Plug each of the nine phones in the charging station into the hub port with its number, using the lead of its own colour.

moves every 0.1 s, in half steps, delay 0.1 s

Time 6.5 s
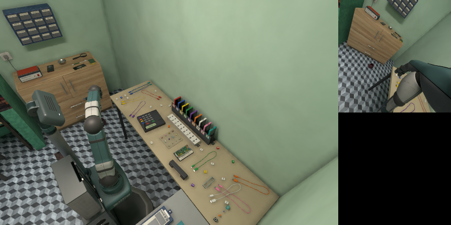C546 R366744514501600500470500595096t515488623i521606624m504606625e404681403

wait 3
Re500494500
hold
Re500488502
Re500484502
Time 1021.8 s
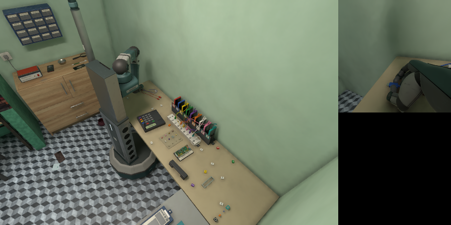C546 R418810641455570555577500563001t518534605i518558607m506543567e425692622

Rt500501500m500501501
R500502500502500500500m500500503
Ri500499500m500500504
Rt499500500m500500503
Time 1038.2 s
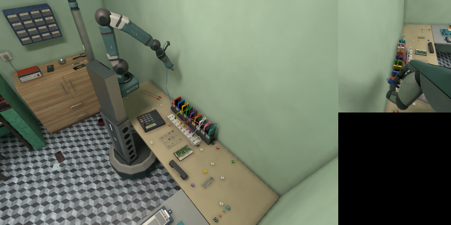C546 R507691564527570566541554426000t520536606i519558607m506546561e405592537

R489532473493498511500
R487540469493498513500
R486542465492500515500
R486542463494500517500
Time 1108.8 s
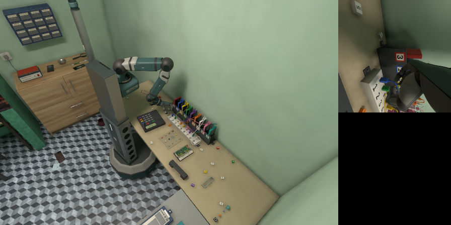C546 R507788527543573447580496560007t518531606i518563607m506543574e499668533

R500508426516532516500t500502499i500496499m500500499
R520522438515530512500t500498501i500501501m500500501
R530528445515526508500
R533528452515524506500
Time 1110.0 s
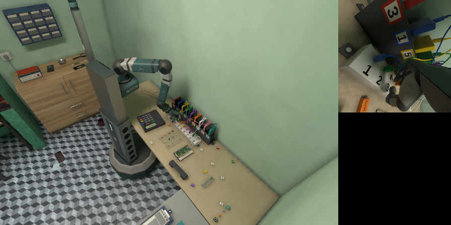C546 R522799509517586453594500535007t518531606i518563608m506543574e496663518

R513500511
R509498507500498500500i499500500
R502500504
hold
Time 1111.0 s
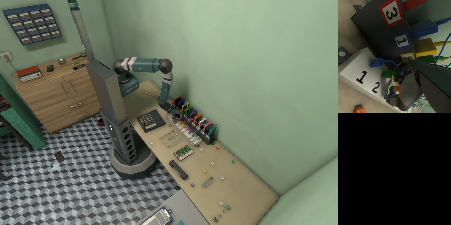C546 R525799511518587453593500536007t518531606i518563608m506543574e496663520

R507514491
R502510496i500500501
hold
hold
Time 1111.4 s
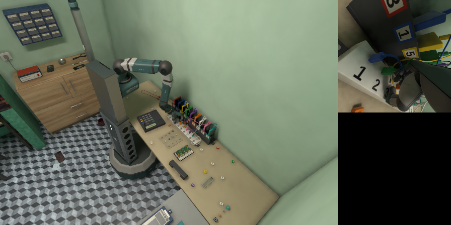C546 R527801509517587453594500534007t518531606i518562608m506543574e496666519

Rt500505500i500495500
hold
Ri501495500
Ri501495500
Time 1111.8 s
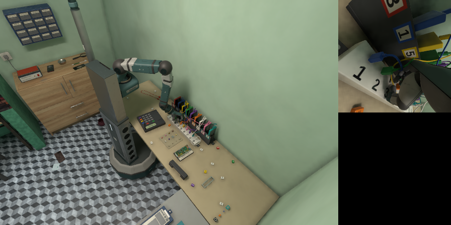C546 R527801509517587453594500534001t518535606i518559608m506543574e496666519

Rt500501500i501495500
Rt500501500i500495500
Rt500497500i500495500
Ri500496500
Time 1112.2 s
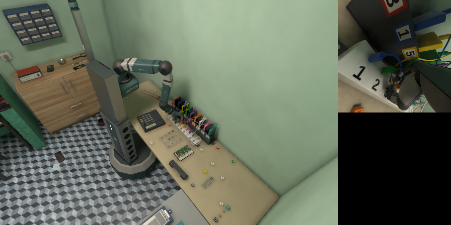C546 R527801508517587453594500534000t518536606i519553608m506543574e496666519

Ri501496499
Ri501496499
Rt500503499i500499499m500501499
Rt500507498i500497498m500500497
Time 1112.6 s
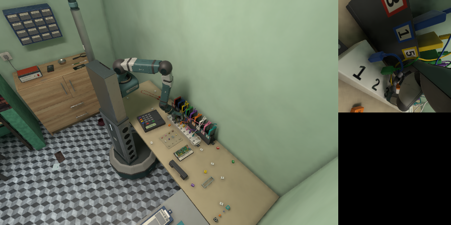C546 R527801508517587453594500534000t518534606i520549607m506543574e496666519

Rt501509497i501495497
Rm500500497
R500500498t501507497i501494497m500500497
R493496489500504500500t501508496m500500497
R483494476500508500500m500500497
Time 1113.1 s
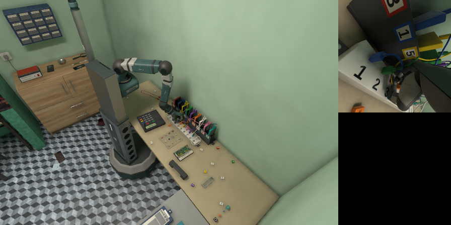C546 R526801508517587453594500534000t518537606i520549607m506543570e496665518

R482494466500510500500t500507497m500500497
R486494461500510500500t500505498i499496498m500500497
R490496459500510500500t500504498m500500497
R489500457500510500500t500505497i500495497
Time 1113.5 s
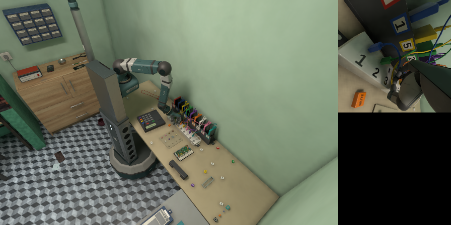C546 R523800502514587452596500528000t518537607i520549607m506543567e495664514

R496502458500510500500t501505498i501496498m500501498
R503506455500510500500t501507497i501496497
R500510462500508502500t501506497i501496497m500501499
R495506472500506500500t500505498i500496497
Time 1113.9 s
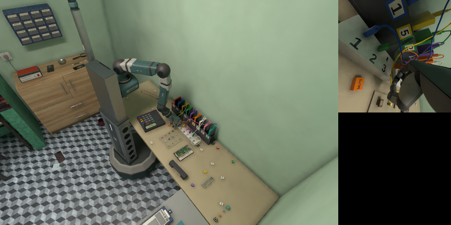C546 R522800494511587451598500521000t518536607i520549608m506544564e493665508

R496502482500504500500m500500501
R499502490
hold
hold
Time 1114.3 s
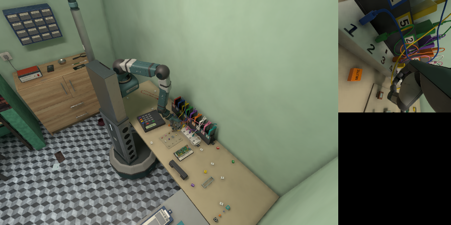C546 R521801490509587451598500518000t517536607i519549608m506544564e492666505

Rm500500501
hold
hold
hold
R511498487500502500500
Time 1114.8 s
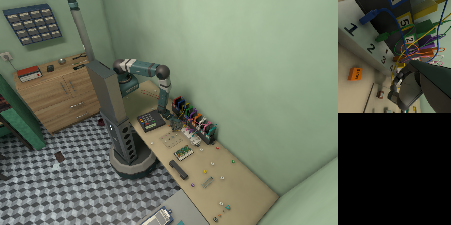C546 R521801490509587451598500518000t517536607i519549608m506544565e492666505

R521498474500504500500
R525498471500504500500
R525498473500504500500
R524498477
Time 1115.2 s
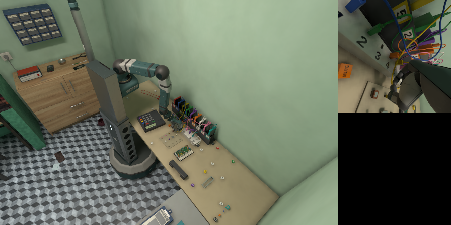C546 R524801485508587451599500516000t517536607i519549608m506544565e491665504

R518500482500502500500
R511500489
R506500495
hold
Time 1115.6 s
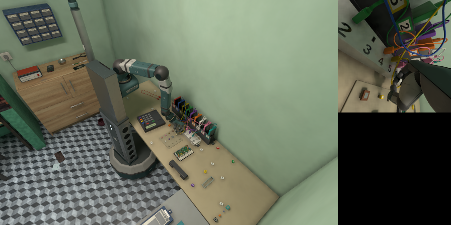C546 R528801481507587451599500515000t517536607i519549608m506544565e491665503

hold
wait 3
Rt501504498i501498498m500500501
Rt500500499i499505500m500500502
Rt500495500i498513500m500499508
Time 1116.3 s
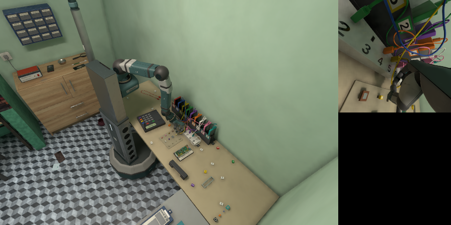C546 R529801481507587451599500515000t518537607i520549607m506544565e491665503

Rt500493500i498515501
Rt500493500
Ri499505500m500500502
Rm500500502
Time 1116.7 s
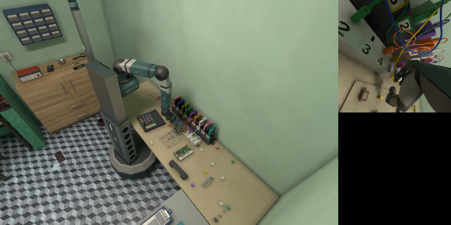C546 R529801481507587451599500515008t517530606i518564608m506543573e491665503

hold
R502496502
R505492508500498500500
R503480512
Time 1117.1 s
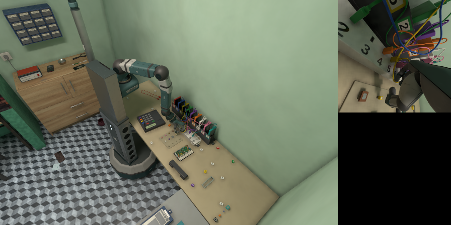C546 R529801482507587451599500515010t517529606i517565608m506543575e491665503

R499464512500498500500
R487450511
R475440509
R461440508500502500500
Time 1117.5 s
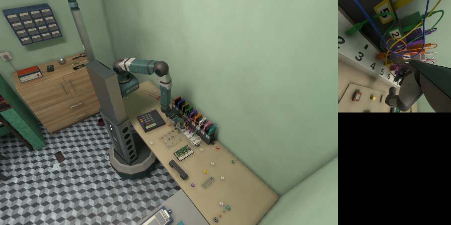C546 R527792484508587451599500516010t517529606i517565608m506543575e490658504

R448442507500504500500
R448450505500504500500
R460462504
R474476501500502500500
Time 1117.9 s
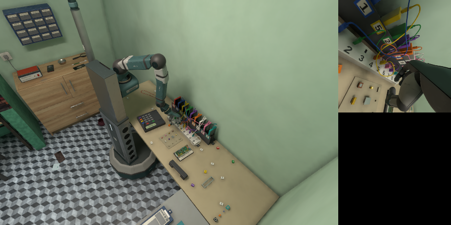C546 R517780486507587450599500514010t517529606i517565608m506543575e486645505

R486488499
R494496499
hold
hold
hold
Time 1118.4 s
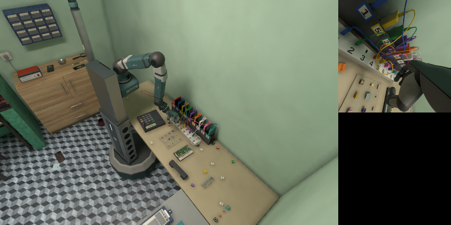C546 R515778486507587450599500513010t517529606i517565608m506543575e484642505

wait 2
R489500527504498500500t500498500i500502500
R476500555506496501500
R466500578508492501500
R459500593510490501500
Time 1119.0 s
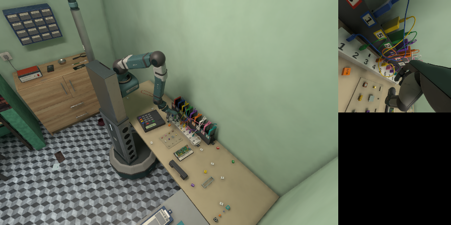C546 R512778492507588453599500515012t518528606i517566608m506543575e485641507

R458500597510488503500
R460502599510486503500
R460506601510484503500
R460510601510484503500
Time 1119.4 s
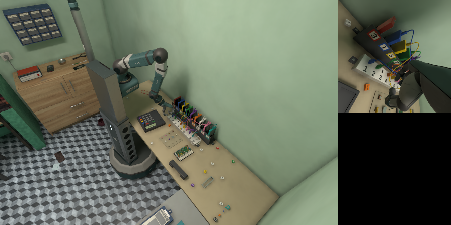C546 R504778513510591460597499524013t518527606i517567608m506543575e489642519

R462514600513482505500
R464518602513482505500
R466520602513480505500
R466522602513478505500
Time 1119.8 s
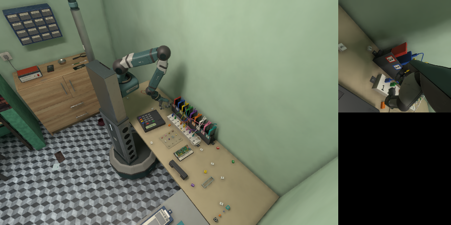C546 R496781534512594469593499536013t518527606i517567608m506543575e494647535

R468524602513478505500
R468524602511478507500
R468524602511476507500
R471526604511476507500
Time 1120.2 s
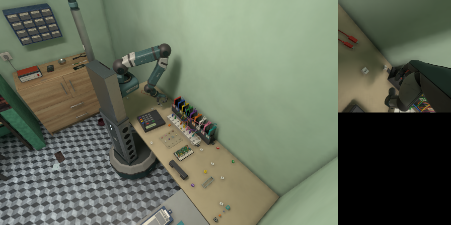C546 R489786556513597479586500551013t518527606i517567608m506543575e494653557

R477532603509476507500
R482536600507476505500
R488536596504478504500
R493534587504480504500
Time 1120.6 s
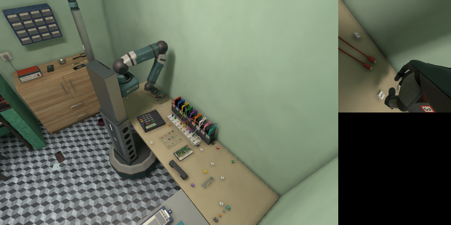C546 R484793578511599487575500566013t518527606i517567608m506543575e487658578

R495526567502486504500
R497518545502492502500
R499510524502496500500
R497504512
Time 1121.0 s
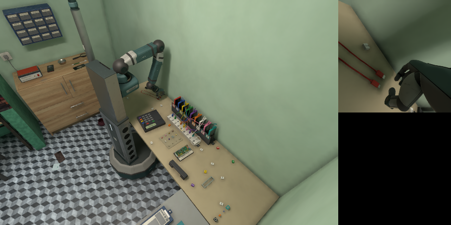C546 R484799592510599490568500574013t518527606i517567608m506543575e481661589

hold
R498500502500500500500
hold
hold
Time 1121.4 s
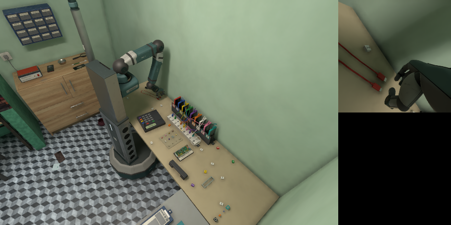C546 R483799594510599491567500574013t518527606i517567608m506543575e481662590

hold
R497514514504504504500t499497500i499502500
R493526529509508509500
R492530535509510511500i500502500
R493528531509508509500
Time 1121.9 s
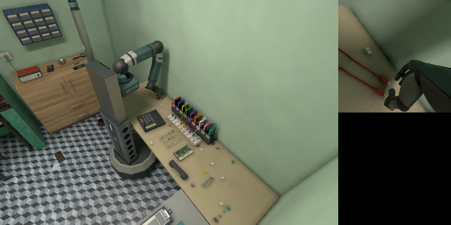C546 R482803598506600495570500572016t517525606i517569608m506543575e480664592

R496526519505504506500
R499524506502502502500
R503516508
R505508514500498500500
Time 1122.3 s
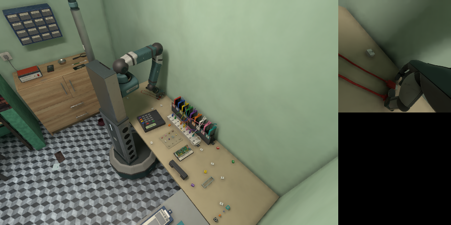C546 R482809602502600498572500569016t517525606i517569608m506543575e478670594

R510506517t501500501
R512504517
R510504517500498500500
R510506517
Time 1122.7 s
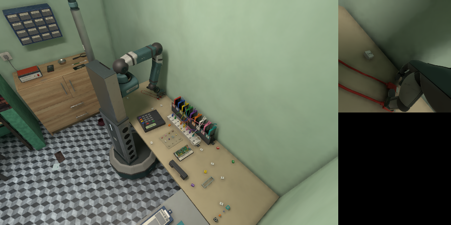C546 R484809605502600497572501570017t517524607i517569608m506543575e478670595

R507504511
hold
hold
hold
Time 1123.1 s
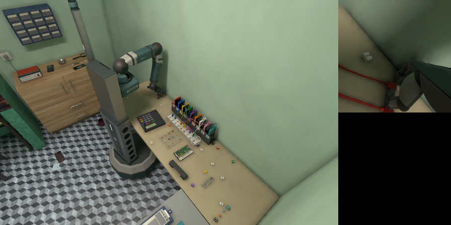C546 R485810607502600497571501570016t517525607i517569608m506543575e477670596

hold
hold
R500506500t500505500i500495500
R500510500
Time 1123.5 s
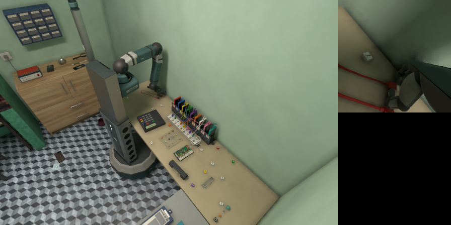C546 R485810607502600497571501570016t517525607i517569608m506543575e477670596

R498510498t500504500i500495500
Ri500496501
Ri500496501
Rt500502500i500496501
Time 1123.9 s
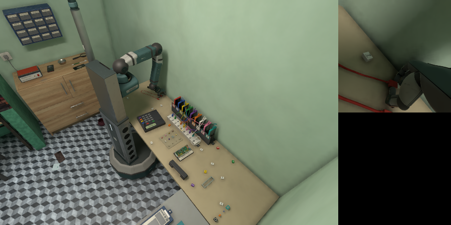C546 R485810607502600498571500570008t517530606i518563607m506543575e477671596

Rt500503500i500496501
Rt500504500i500496501
Rt501502499i501498499m500500499
Rt502508496i502492496m500500497
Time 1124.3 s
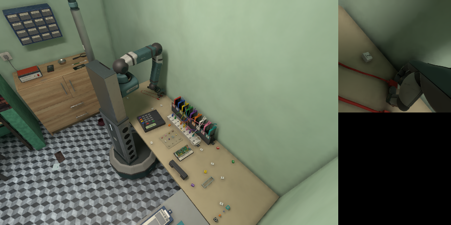C546 R485810608503600498571499570006t517532606i518562607m506543575e477671596

Rt502514492i503486492
Rt502514493i503486493m500500497
Rt501515493i502485493m500500497
Rm500500497
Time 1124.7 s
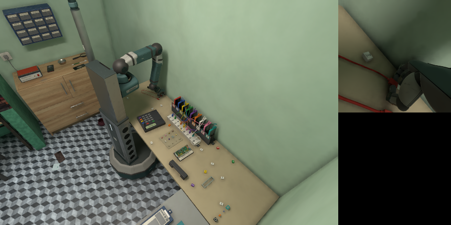C546 R485811607502600498571500570003t518533605i525560606m506543571e477671596

Rm500500497
Rt503515492i497485492m500500497
hold
Ri499485492m500500497
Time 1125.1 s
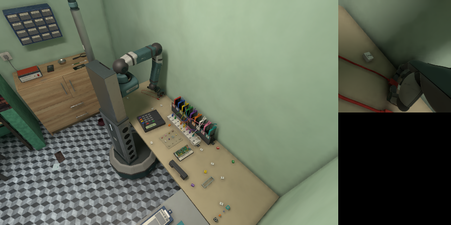C546 R484810608502600498571500570003t517533606i520560607m507543567e477671596

hold
hold
R502498498t502516491m500501498
R500488498
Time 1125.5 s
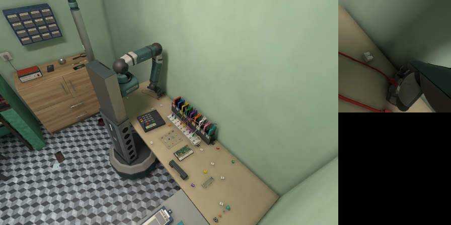C546 R485810607502600498571500570003t518533606i519560607m507543565e477671596

R502480498
R500478498
R500488498
hold
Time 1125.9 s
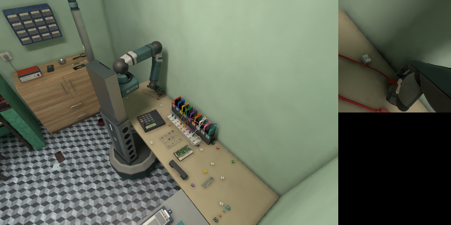C546 R485807607502600498571500570004t518533606i519560607m507544563e477667596

R500500500
hold
Rt502519488i503483489m500501499
R498494498t503522486i504480487
R495488494i504479486
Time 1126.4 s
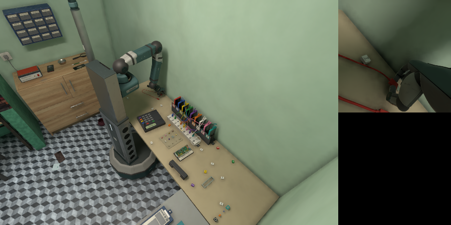C546 R485806607502600497571500570004t518533606i518560607m507545563e477666595

R493484495502502500500t503524484i505478485
R491480495502502502500
R487466491498502504500
R483452490499504506500
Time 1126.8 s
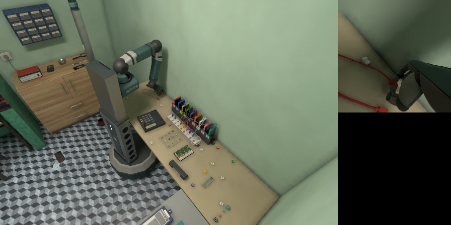C546 R483803606502600498572500570004t519533607i518560607m507545563e476664595

R479444488499506508500
R477438488495504511500
R475426491494504515500
R471416491492506517500
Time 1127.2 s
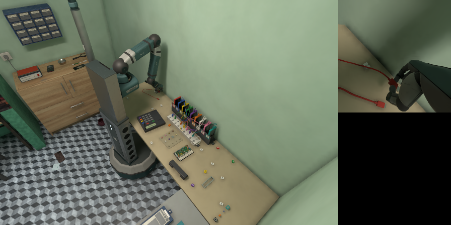C546 R479791604496600496574506567004t519533607i518560607m507545563e473650594

R469410493492508517500
R469406495492508517500
R470404499490508519500
R470402503490508519500
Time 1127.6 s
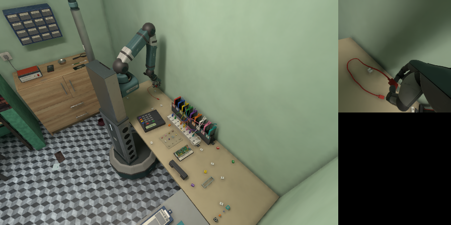C546 R472772602483598492576518563004t519533607i518560607m507545562e463627587

R471402507492510517500
R473402511494512517500
R475404515495514515500
R476406519499516512500
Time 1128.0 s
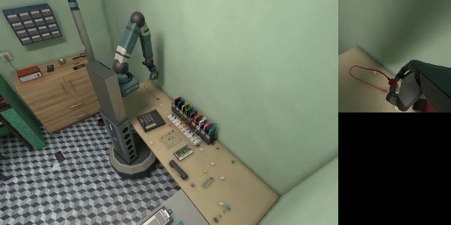C546 R465750603470595488577531556004t519533607i518560607m507545562e446606574

R476410523503514508500
R476412525505512506500
R477416527506512503500
R477420529510510501500
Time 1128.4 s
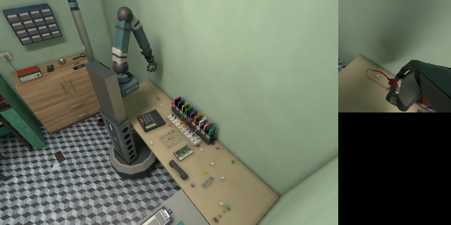C546 R460730607463593493580535548004t519533607i518560607m507545562e430596558

R475424529514506499500
R475430531516504496500
R474436535518500496500
R474440537517496494500
